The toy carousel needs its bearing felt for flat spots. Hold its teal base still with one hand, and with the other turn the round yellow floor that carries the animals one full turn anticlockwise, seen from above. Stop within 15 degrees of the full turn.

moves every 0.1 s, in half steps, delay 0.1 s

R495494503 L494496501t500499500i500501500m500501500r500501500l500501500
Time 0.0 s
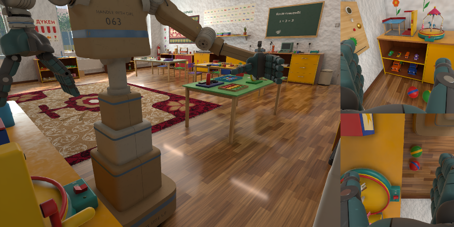C520 R399534401500600500572500569156t500404681i543593684m514593684r486593684l457593684e323440421 L598532481458510410410506543157t500597680i543407683m514407683r486407683l457407683e550496560

R503484493498502498500 L483500487503502505500t500494500i500506500m500506500r500506500l500506500
R516470480493508497500 L462506467505506515500t500488500i500512500m500512500r500512500l500512500
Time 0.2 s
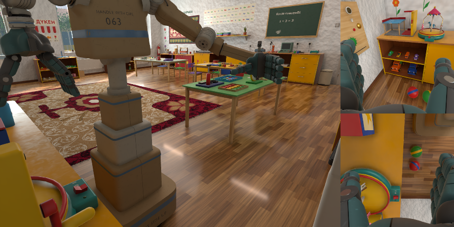C520 R399533400500600500572500569156t500404681i543593684m514593684r486593684l457593684e323440421 L597532481458510410410505543157t500596680i543407684m514407684r486407684l457407684e550496560

R531454464490512494500 L440514443510512526500t500488500i500512500m500512500r500512500l500512500
R541444452488516492500 L424518425516514535500t500490500i500511500m500511500r500511500l500511500
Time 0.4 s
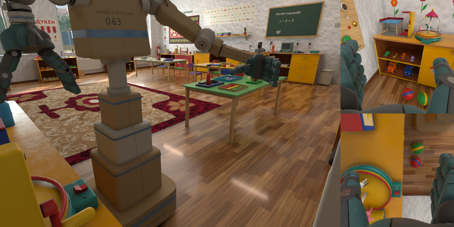C520 R402530397502600497575501566156t500404681i543593684m514593684r486593684l457593684e323441420 L593534476454509412411497546148t500589681i543415684m514415684r486415684l457415684e549498558

R545442445486518491500 L414520417520514536500t500490499i500511500m500511500r500511500l500511500
R546446447485518489500 L411520419520514536500t500490499i500511500m500511500r500511500l500511500
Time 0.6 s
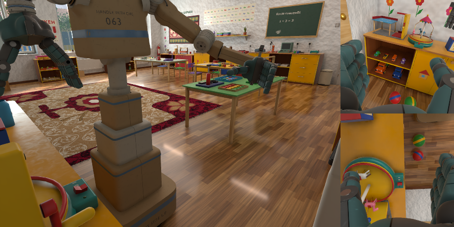C520 R408524391504600492579501561156t500404681i543593684m514593684r486593684l457593684e324444419 L584537467448508415415481550136t500583681i543422684m514422684r486422684l457422684e547499552

R545454451483516489500 L411518421520512536500t500490500i500511500m500511500r500511500l500511500
R545464453483516489500 L409518422522512536500t500489500i500511500m500511500r500511500l500511500
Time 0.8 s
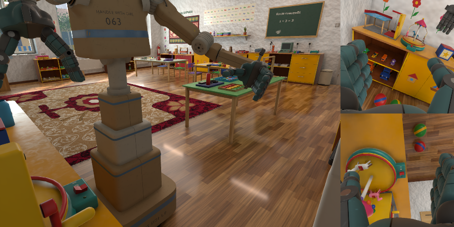C520 R413518385508599486583501556156t500404681i543593684m514593684r486593684l457593684e327451416 L574539457443506418422465552123t500577681i543429684m514429684r486429684l457429684e544502547

R545476455483518489500 L408516424522512534500t500489500i500511500m500511500r500511500l500511500
R545486455481518490500 L408514424524510534500t500489500i500511500m500511500r500511500l500511500
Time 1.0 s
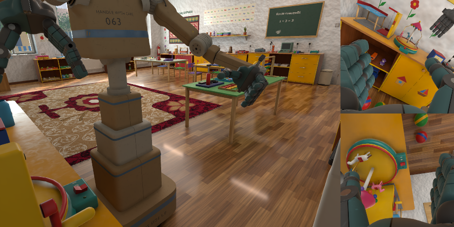C520 R418515379510597480586501550156t500404681i543593684m514593684r486593684l457593684e330460414 L564542448438505422430450552112t500572681i543435684m514435684r486435684l457435684e541504540

R542494460479516490500 L408514428524508534500t500489500i500511500m500511500r500511500l500511500
R539498463479516490500 L409510432523506532500t500489500i500511500m500511500r500511500l500511500
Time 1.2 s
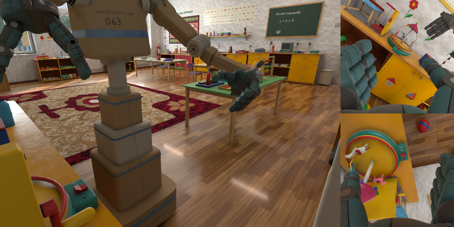C520 R423514374513596473590501544156t500404681i543593684m514593684r486593684l457593684e336471412 L554544439435504424440436549099t500566681i543441684m514441684r486441684l457441684e537505534

R538502467479518490500 L412508437523506528500t500489500i500511500m500511500r500511500l500511500
R534506470479518490500 L416508443522506526500t500489500i500505500m500505500r500505500l500505500
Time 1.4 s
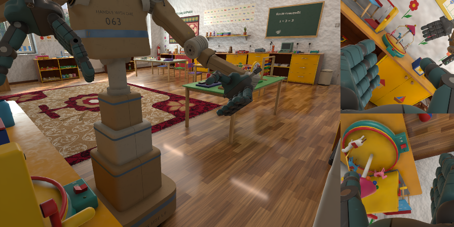C520 R428515369514593466592500539156t500404681i543593684m514593684r486593684l457593684e342480412 L545546431432502426450426544087t500561681i543448684m514448684r486448684l457448684e533506528

R532508470481516490500 L420506444522504526500t500489500i500505500m500505500r500505500l500505500
R531510473482514492500 L421504448522504526500t500498500i500502500m500502500r500502500l500502500
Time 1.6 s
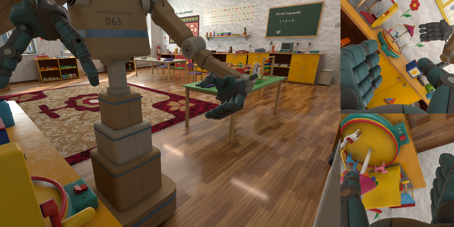C520 R432516365515590458595499532156t500404681i543593684m514593684r486593684l457593684e348490413 L536548424431501428459417538078t500555681i543452684m514452684r486452684l457452684e529507523

R529510475482516492500 L422504452522504524500t500489498i500507499m500507499r500507499l500507499
R528510477484516491500 L424502453521502522500t500496500i500503500m500503500r500503500l500503500
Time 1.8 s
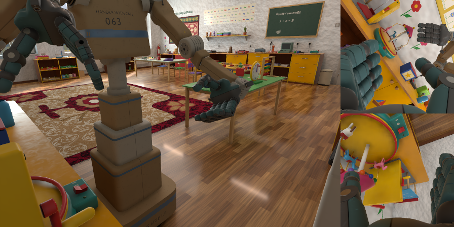C520 R435517362515587452596498527156t500404681i543593684m514593684r486593684l457593684e354497415 L527549418429500429468411532073t500552681i543453684m514453684r486453684l457453684e526506518

R526510480484516491500 L425500455521502520500t500498500i500501500m500501500r500501500l500501500
R525510482484516493500 L425498457523502520500t500499500e468492464
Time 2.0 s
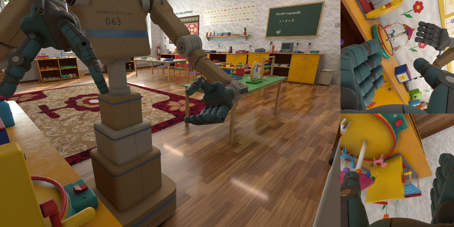C520 R438519359515583447598496521156t500404681i543593684m514593684r486593684l457593684e360504418 L519550412429500430477406524066t500548680i543456684m514456684r486456684l457456684e522504512

R525510482484516493500 L424498459523500520500e466494467
R525510482485516495500 L424498463523500520500e471480459
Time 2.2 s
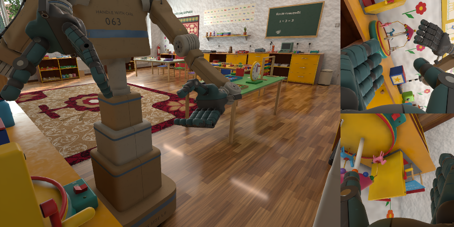C520 R441520356513580442599495515156t500404681i543593684m514593684r486593684l457593684e366510421 L511551406428500430484403516067t500549680i543456684m514456684r486456684l457456684e519503508

R521508485485514497500 L436494469520500516500
R516506490489510496500 L452494478515500511500e474498485
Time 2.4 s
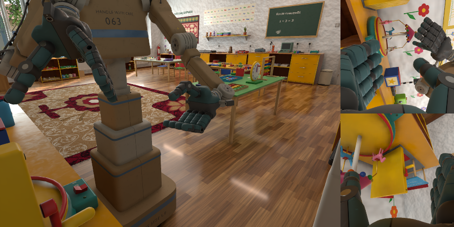C520 R444521354511577437599493509156t500404681i543593684m514593684r486593684l457593684e373515425 L504551401428500431492401508067t500548680i543456684m514456684r486456684l457456684e515502504

R509502496493506497500 L470492492508498507500e482512500
Le492506502
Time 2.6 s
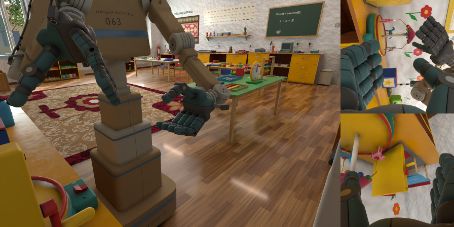C520 R445522353510575434600492506156t500404681i543593684m514593684r486593684l457593684e377519428 L499552398428501430496400503067t500548680i543456684m514456684r486456684l457456684e512502502

L496490509500500500500
Le503496495
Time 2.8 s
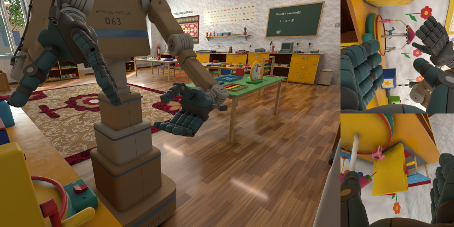C520 R445522353509574434600492505156t500404681i543593684m514593684r486593684l457593684e378519429 L499552398428501430496400502067t500548680i543456684m514456684r486456684l457456684e511503503

R500496502
R500496502498500500500
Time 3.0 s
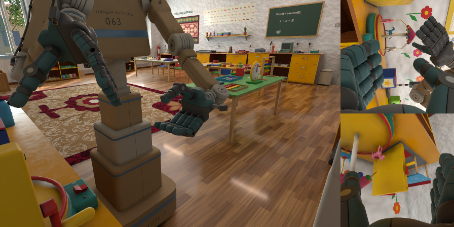C520 R445522353509574434600492506156t500404681i543593684m514593684r486593684l457593684e378520429 L499552398428501430496400502067t500548680i543456684m514456684r486456684l457456684e511502503

hold
R499496504
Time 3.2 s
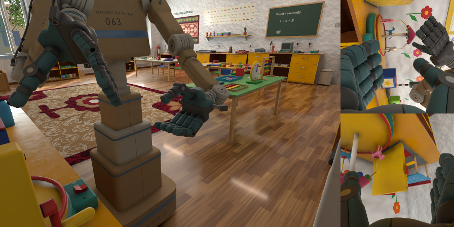C520 R445522353509574433600493506156t500404681i543593684m514593684r486593684l457593684e379520429 L499552398428501430496400502067t500548680i543456684m514456684r486456684l457456684e511503503

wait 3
R499494504
hold
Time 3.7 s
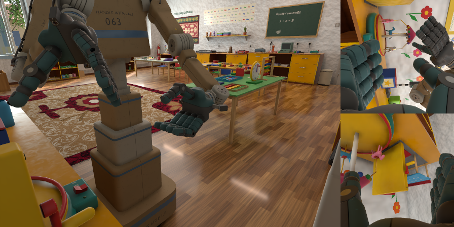C520 R445522353509574433600493506156t500404681i543593684m514593684r486593684l457593684e378520429 L499552398428501430496400502067t500548680i543456684m514456684r486456684l457456684e511503503

R499494504
R499494504
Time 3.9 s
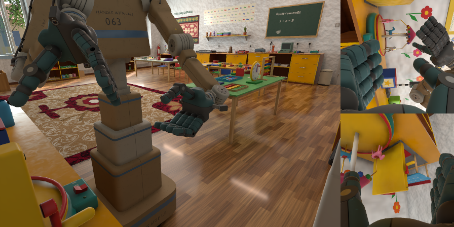C520 R445522353509574433600493506156t500404681i543593684m514593684r486593684l457593684e378520429 L499552398428501430496400502067t500548680i543456684m514456684r486456684l457456684e511503503

hold
R501496504
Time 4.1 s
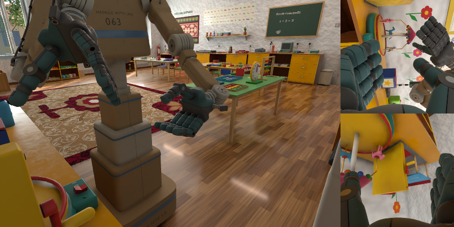C520 R445522353509574433600493506156t500404681i543593684m514593684r486593684l457593684e378520429 L499552398428501430496400502067t500548680i543456684m514456684r486456684l457456684e511503503

hold
hold
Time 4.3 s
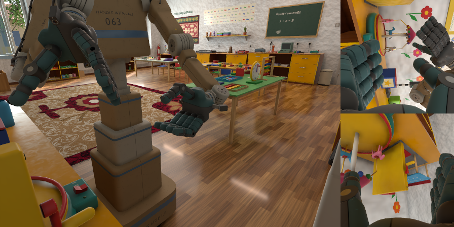C520 R445522353509574433600493506156t500404681i543593684m514593684r486593684l457593684e378520429 L499552398428501430496400502067t500548680i543456684m514456684r486456684l457456684e511503503

R498502502 L494496510e500502498
R498512502e503512497 L494506510e503506493
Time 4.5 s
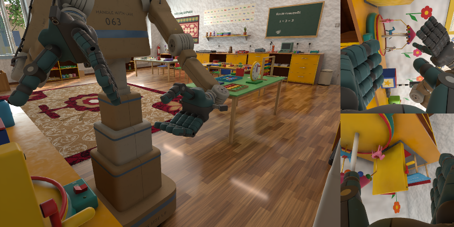C520 R445522353509574433600493506156t500404681i543593684m514593684r486593684l457593684e379520429 L499552398428501430496400502067t500548680i543456684m514456684r486456684l457456684e511503503

R498524502e505526497 L496520509e507508484
R501534504e505536497 L498530509e506526489
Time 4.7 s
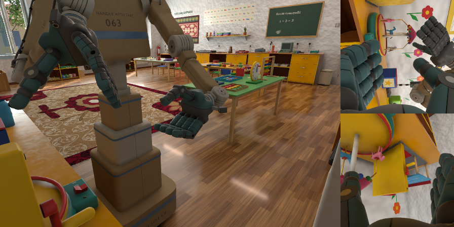C520 R445524353509574433600493506156t500404681i543593684m514593684r486593684l457593684e378521429 L499554398428501430496400502067t500548680i543456684m514456684r486456684l457456684e511504503

R501544504e506544499 L497540507e500544500
R501552504e505548503 L496548509e498548500
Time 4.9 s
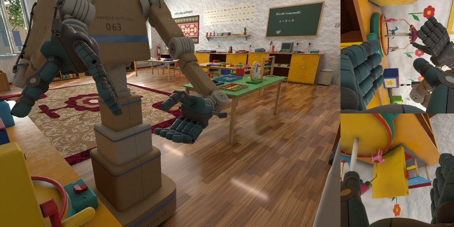C520 R445529353509574433600493506156t500404681i543593684m514593684r486593684l457593684e378526429 L499559398428501430496400502067t500548680i543456684m514456684r486456684l457456684e512506501

R500550502e504546501 L496544509e500544498
R500540502e503542495 L497536507e502542498
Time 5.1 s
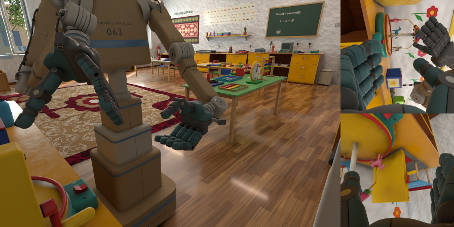C520 R445536353509574433600493506156t500404681i543593684m514593684r486593684l457593684e378531430 L499566398429501430496400502067t500548680i543456684m514456684r486456684l457456684e512512501

R501538504e505540495 L497536507e502544498
R499540504e505542495 L497536507e500548502
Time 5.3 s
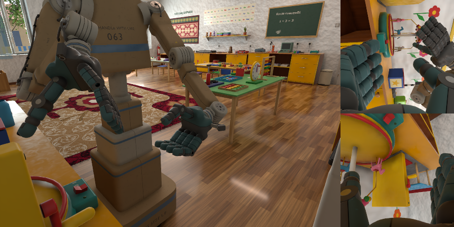C520 R445541353509574433600493506156t500404681i543593684m514593684r486593684l457593684e378536430 L499571398429501430496400502067t500548680i543456684m514456684r486456684l457456684e512517501

R498542502e503542495 L498536509e498552502
R500540502e503540493 L498534509e497556507
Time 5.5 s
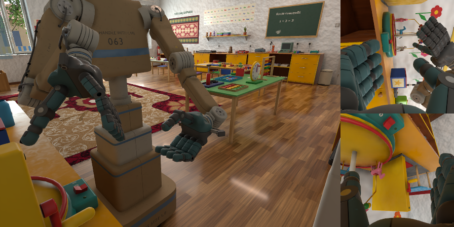C520 R445546353509574433600493506156t500404681i543593684m514593684r486593684l457593684e378541430 L499576398428501430496400502067t500548680i543456684m514456684r486456684l457456684e512523501

R501536504e505540493 L496532509e494562511
R501536504500500500500e505538495 L495532507e497554507
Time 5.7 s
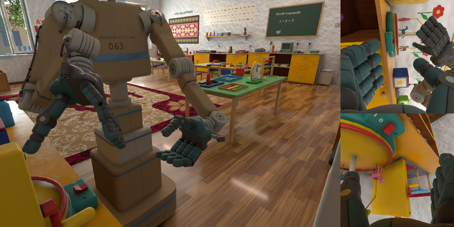C520 R445551353509574433600493506156t500404681i543593684m514593684r486593684l457593684e378546429 L499581398428501430496400502067t500548680i543456684m514456684r486456684l457456684e512529502

R498538502e503538493 L496534509e499550504
R498536502e503538493 L497530507e497554507
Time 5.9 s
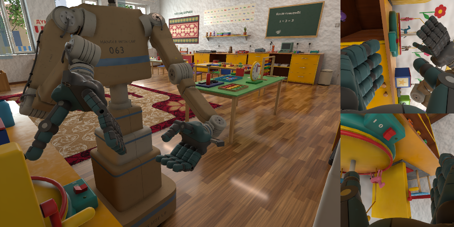C520 R445555353509574433600493506156t500404681i543593684m514593684r486593684l457593684e377551429 L499585398428501430496400502067t500548680i543456684m514456684r486456684l457456684e511536504

R501536504e505538493 L497532507e497554507
R501534504e504538491 L497530507e497554507
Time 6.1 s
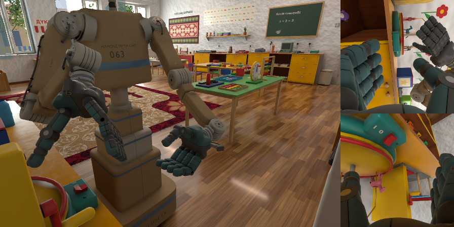C520 R445560353509574433600493506156t500404681i543593684m514593684r486593684l457593684e377555428 L499589398428501430496400502067t500548680i543456684m514456684r486456684l457456684e510543505

R500526502e503534485 L497524507e492560512
R498514502e503524485 L497512507e494548510
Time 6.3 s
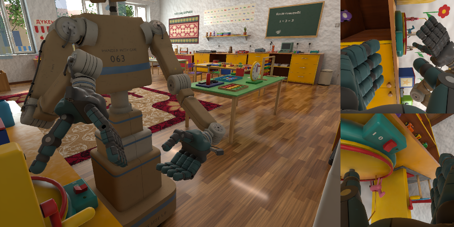C520 R445564353509574433600493506156t500404681i543593684m514593684r486593684l457593684e377559428 L499593398428501430496400502067t500548680i543456684m514456684r486456684l457456684e510550507

R498504502e504510491 Le500518500
R500496502
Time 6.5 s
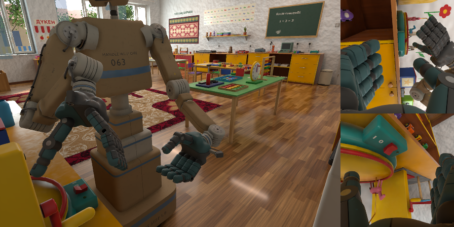C520 R445565353509574433600493506156t500404681i543593684m514593684r486593684l457593684e376562426 L499595398428501430496400502067t500548680i543456684m514456684r486456684l457456684e508557509

hold
hold
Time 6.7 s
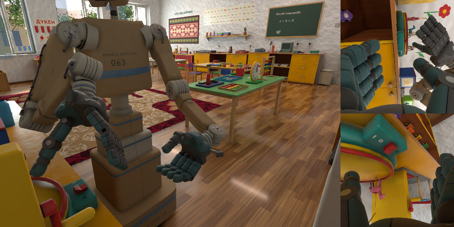C520 R445565353509574433600493506156t500404681i543593684m514593684r486593684l457593684e376562426 L499595398428501430496400502067t500548680i543456684m514456684r486456684l457456684e508558510

hold
R505500503498502500500
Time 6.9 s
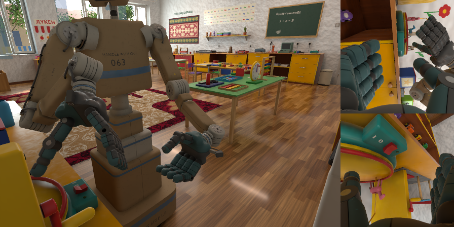C520 R445565353509574433600493506156t500404681i543593684m514593684r486593684l457593684e377562426 L498595398428501430496400502067t500548680i543456684m514456684r486456684l457456684e508558509

R511504504498506500500
R514510499500510500500
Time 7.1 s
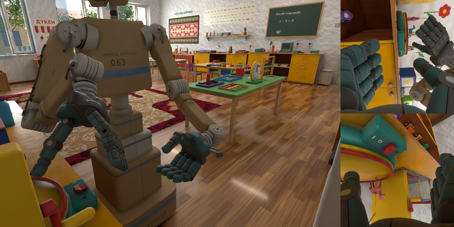C520 R446566353508573433600493505156t500404681i543593684m514593684r486593684l457593684e378563427 L498595398428501430496400502067t500548680i543456684m514456684r486456684l457456684e508558509

R512514491502512500500
R503512487503510497500
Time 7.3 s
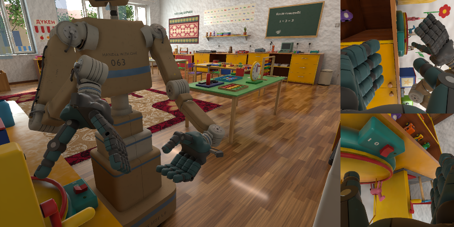C520 R448567352506574433600493500156t500404681i543593684m514593684r486593684l457593684e382565428 L499595398428501430496400502067t500548680i543456684m514456684r486456684l457456684e508558509

R493506487503504495500
R492514493
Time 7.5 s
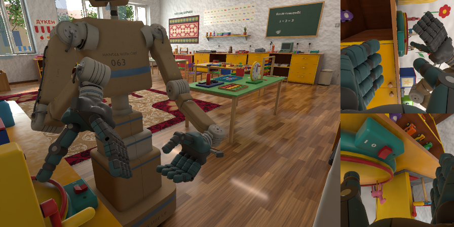C520 R448569351504575434600491497156t500404681i543593684m514593684r486593684l457593684e384565428 L499595398428501430496400502067t500548680i543456684m514456684r486456684l457456684e508558509

R496524499
R500524502500500500500
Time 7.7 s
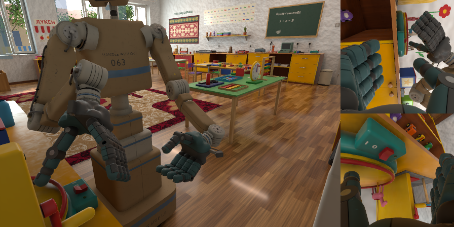C520 R447571350505575434600491497156t500404681i543593684m514593684r486593684l457593684e382564428 L498595398428501430496400502067t500548680i543456684m514456684r486456684l457456684e508558509

R501516504
R499508504
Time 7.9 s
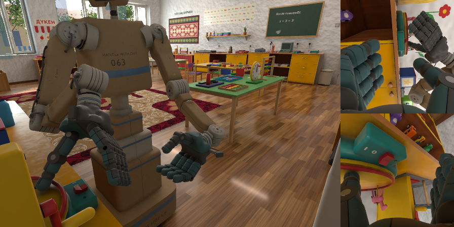C520 R447574350505575434600491497156t500404681i543593684m514593684r486593684l457593684e382566429 L499595398428501430496400502067t500548680i543456684m514456684r486456684l457456684e508558510

hold
hold
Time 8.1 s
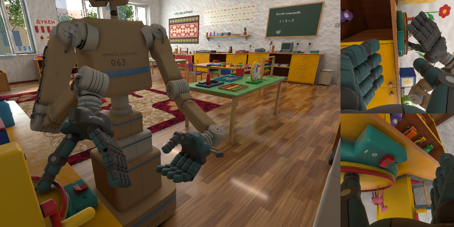C520 R447575350505575434600491497156t500404680i543593684m514593684r486593684l457593684e382566430 L499595398428501430496400502067t500548680i543456684m514456684r486456684l457456684e508558509

hold
hold
R507496513500500498500
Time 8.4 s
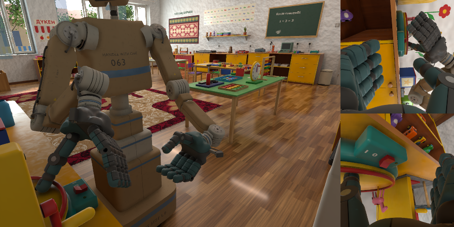C520 R447575350505575434600491497156t500404680i543593684m514593684r486593684l457593684e382566430 L499595398428501430496400502067t500548680i543456684m514456684r486456684l457456684e508558509

R514496528
R524494546501500496500
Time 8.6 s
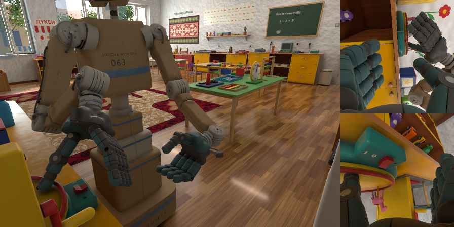C520 R448575351505575434600491497156t500404680i543593684m514593684r486593684l457593684e383567431 L498595398428501430496400502067t500548680i543456684m514456684r486456684l457456684e508558509

R532492563503500493500
R538492569505500493500
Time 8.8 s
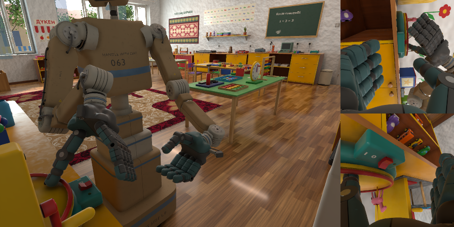C520 R450574356506575434599489497156t500403680i543593684m514593684r486593684l457593684e386569435 L498595398428501430496400502067t500548680i543456684m514456684r486456684l457456684e508558509

R538492569505500493500
R537490568507502492500
